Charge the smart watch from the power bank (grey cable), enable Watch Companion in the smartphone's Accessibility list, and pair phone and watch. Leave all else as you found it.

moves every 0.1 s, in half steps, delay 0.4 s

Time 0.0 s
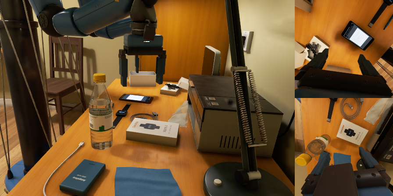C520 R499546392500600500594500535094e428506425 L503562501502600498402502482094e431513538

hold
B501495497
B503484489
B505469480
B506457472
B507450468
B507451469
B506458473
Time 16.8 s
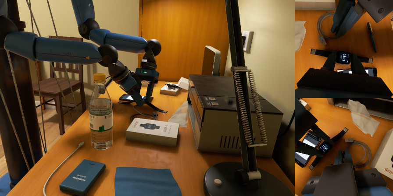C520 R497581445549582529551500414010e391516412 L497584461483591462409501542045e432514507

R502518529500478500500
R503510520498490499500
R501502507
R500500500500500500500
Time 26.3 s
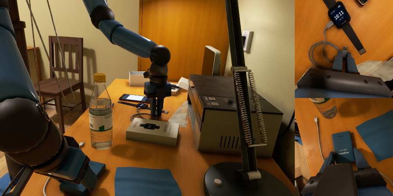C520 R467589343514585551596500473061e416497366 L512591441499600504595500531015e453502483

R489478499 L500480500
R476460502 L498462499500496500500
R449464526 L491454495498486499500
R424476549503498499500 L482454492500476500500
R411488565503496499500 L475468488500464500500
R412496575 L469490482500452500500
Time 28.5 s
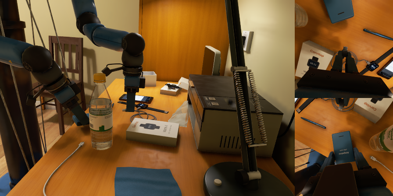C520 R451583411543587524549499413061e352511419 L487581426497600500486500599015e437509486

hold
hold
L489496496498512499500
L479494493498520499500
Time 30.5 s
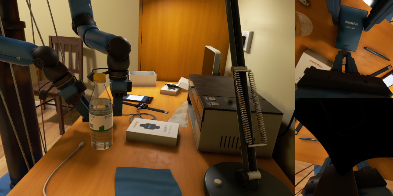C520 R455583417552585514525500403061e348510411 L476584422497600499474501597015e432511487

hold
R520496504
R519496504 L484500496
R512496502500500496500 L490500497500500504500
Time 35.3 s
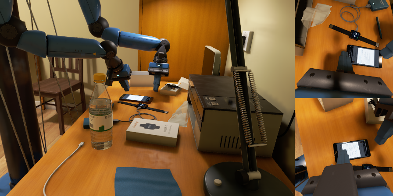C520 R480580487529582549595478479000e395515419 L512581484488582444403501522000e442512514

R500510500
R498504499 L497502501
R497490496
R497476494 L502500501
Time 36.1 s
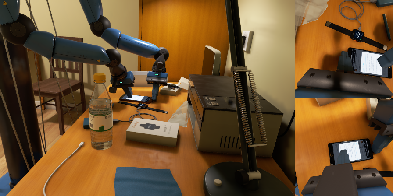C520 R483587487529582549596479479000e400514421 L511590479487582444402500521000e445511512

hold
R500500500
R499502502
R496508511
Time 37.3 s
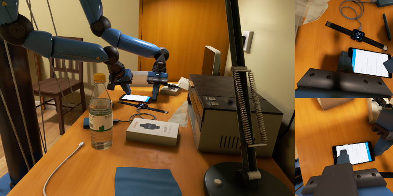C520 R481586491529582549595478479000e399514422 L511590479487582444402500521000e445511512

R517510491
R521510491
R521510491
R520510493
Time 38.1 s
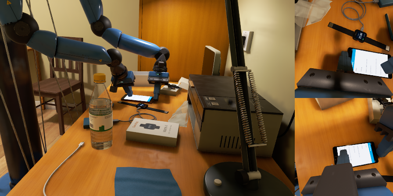C520 R483587491528582551596480480000e402513423 L513589479489582444402502521000e445511512

R528510495
R529512493
R526512494
R524510495
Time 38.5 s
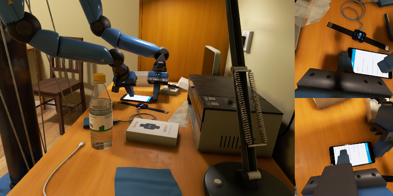C520 R485588490527582550596481480000e404512424 L512589479490582444402502521000e445511512

R518508496
R514494496
R507480495
R498468495
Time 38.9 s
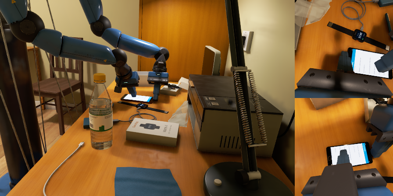C520 R488588489527582550596481480000e407511424 L513590479490582444402502521000e445511512

R493468492
R495482493
hold
R500500500
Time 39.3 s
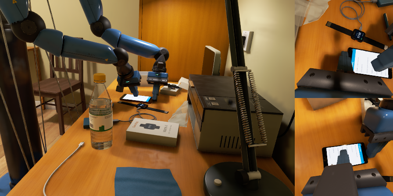C520 R490586488529582550596479479000e406512424 L512590479488582444402500521000e444511512

hold
R497502501 L502496501
R479508504 L504472509
R460516510 L508448518
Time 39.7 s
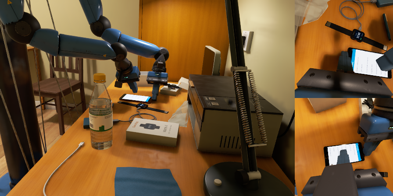C520 R489581487529582549595478479000e404512422 L511590479487582444402500521000e445511512

R453518510 L506442526
R458518509 L501450531
R478520506 L500470521
R495520502
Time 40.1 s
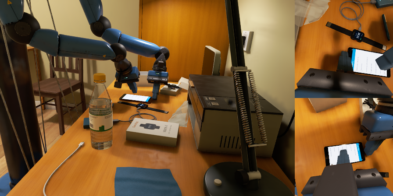C520 R488582488529582549595479479000e402513422 L512587480487582444402500521000e444511513

R500512500
R499502497
R497490496
R497476494
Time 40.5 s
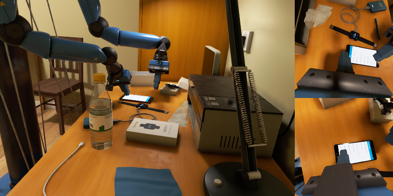C520 R479587490529582549595478479000e397514421 L513577485488582444402500521000e442512514

R495470493
R495472493
R496484495
R499494497500502500500
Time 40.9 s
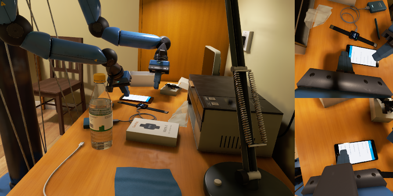C520 R479587489529582550595478479000e397514421 L513577485487582444402500521000e442512514

R500500500
hold
R503500499
R519502495
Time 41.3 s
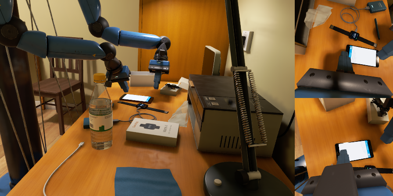C520 R478581488529582549595478479000e395515419 L513577485487582444402500521000e442512514

R539506487
R561510481
R575512476
R581512474
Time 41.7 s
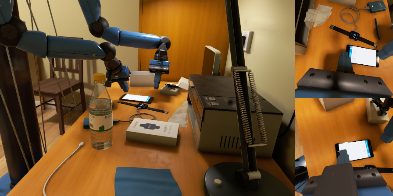C520 R479581488530582549595478478000e395515419 L513577485487582444402500521000e442512514

R576512474500498500500
R559508480
R540506486
R520512493
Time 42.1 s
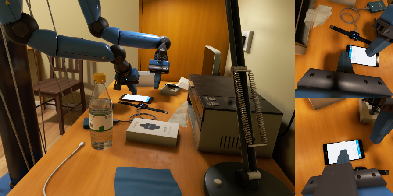C520 R491584484530582549595478478000e405512422 L513577485487582444402500521000e442512514

R505516498
R498512499
R498504499
R497492496
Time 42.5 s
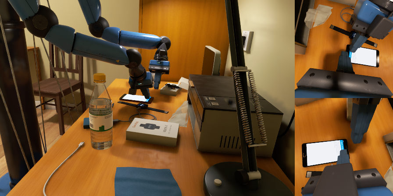C520 R505586479529582550595479479000e418507424 L513577485487582444402500521000e442512514

R496476495
R497468494
R493472492
R494484494
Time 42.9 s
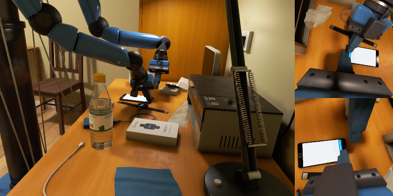C520 R506588479530582550595478479000e421506425 L513577485487582444402500521000e442512514

hold
hold
hold
hold
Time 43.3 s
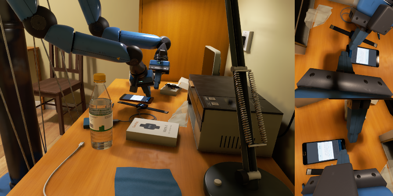C520 R505582478529582550595478479000e416508423 L513577485487582444402500521000e442512514

R482502508
R462508518
R444514526
R437516531500502500500
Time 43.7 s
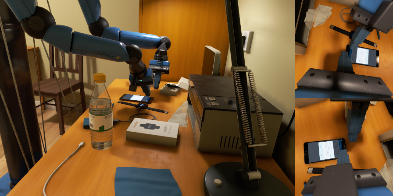C520 R504582478529582550595478479000e416508423 L513577485487582444402500521000e442512514

R444514526
R460510519
R481514510
R494518503
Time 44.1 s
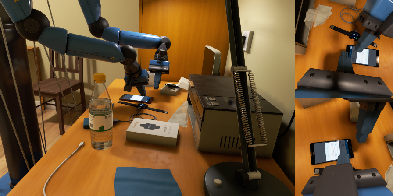C520 R497583481529582549595478479000e410511423 L513577485487582444402500521000e442512514

R500512500
R501502498
R499490497
R497474494
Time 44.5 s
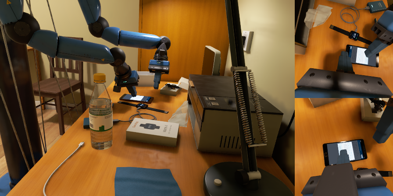C520 R488587486530582549595478478000e403513422 L513577485487582444402500521000e442512514

R497468494
R495472493
R497484494
hold
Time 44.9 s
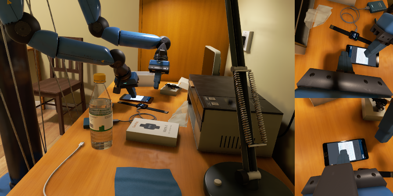C520 R488587485529582549595479478000e403513422 L513577485487582444402500521000e442512514

hold
hold
hold
R476508507
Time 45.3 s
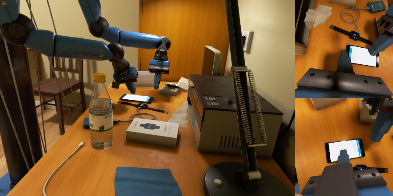C520 R487581484530582549595479478000e400514420 L513577485487582444402500521000e442512514

R451518514
R444520514
R452518512
R473520508
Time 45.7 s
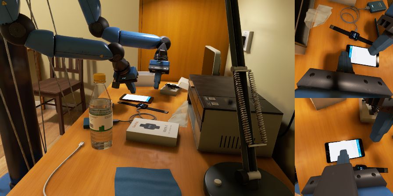C520 R487581484530582549595479478000e400514420 L513577485487582444402500521000e442512514

R492520502
hold
hold
R499490497
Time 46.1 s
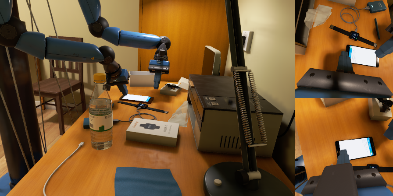C520 R476585487530582549595478478000e393515418 L513577485487582444402500521000e442512514

R498476495
R497468494
R495472493
R496482495
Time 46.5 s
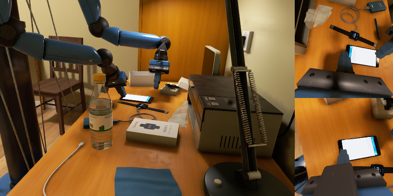C520 R475588487530582549595479478000e393515418 L513577485487582444402500521000e442512514

hold
R500500500
hold
R502502501
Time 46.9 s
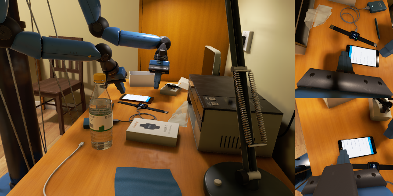C520 R475582486530582549595479478000e391516417 L513577485487582444402500521000e442512514

R503518506498500499500
R504532509
R503532506
R503522504
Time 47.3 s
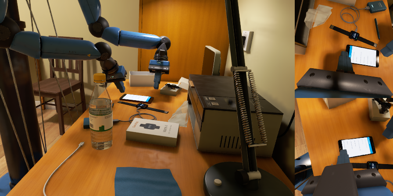C520 R475581486530582549595479478000e390516416 L513577485487582444402500521000e442512514

R500512500
R498502499
R496490495
R494476494
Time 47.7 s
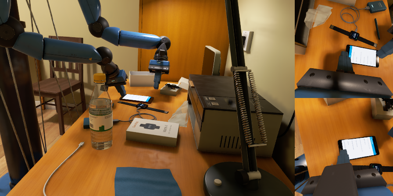C520 R475587487530582549595478479000e393515418 L513577485487582444402500521000e442512514

R497468494
R495472493
R496484495
hold
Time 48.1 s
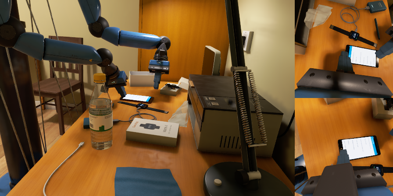C520 R475587487530582549595478479000e393515418 L513577485487582444402500521000e442512514

hold
R523504499
R548510499
R571514500
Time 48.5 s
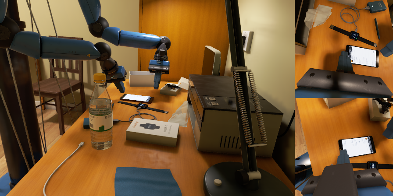C520 R474581486530582549595478479000e390516416 L513577485487582444402500521000e442512514

R582516500502498501500
R572514499
R549512498
R523512499
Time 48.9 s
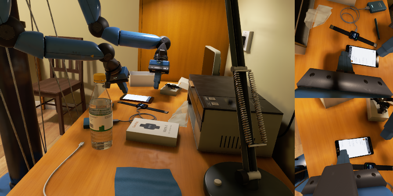C520 R479583485530582549595478479000e395515418 L513577485487582444402500521000e442512514

R505514498
R498510499
R498504499
R497492496
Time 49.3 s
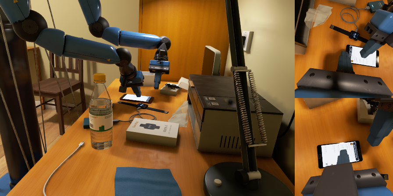C520 R495586485529582550596479479000e410510424 L513577485487582444402500521000e442512514

R496476495
R495468493
R493472492
R494484494
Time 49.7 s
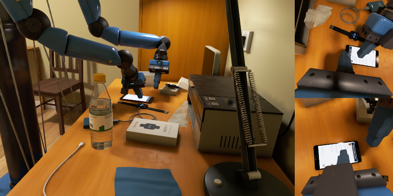C520 R496588485529582550595478479000e411510425 L513577485487582444402500521000e442512514

hold
hold
hold
R510518506500502500500
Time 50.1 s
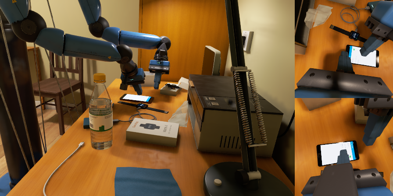C520 R495582484529582549595479479000e408511423 L513577485487582444402500521000e442512514

R517532510
R514530508
R505522503
R500512500
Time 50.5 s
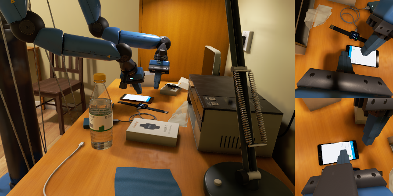C520 R494582484529582549595479479000e407511423 L513577485487582444402500521000e442512514

R498502499
R497490496
R496476495
R497468494
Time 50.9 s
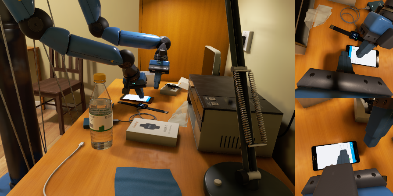C520 R497588485529582549595479478000e413509425 L513577485487582444402500521000e442512514

R493474492
R496484495
hold
hold
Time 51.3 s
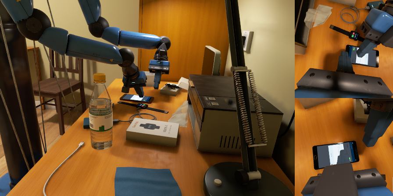C520 R497585485530582549595479478000e411510424 L513577485487582444402500521000e442512514

hold
R486490476 L489502491504490497500
R471480449 L477504483506478494500
R453470424 L464504471508464490500
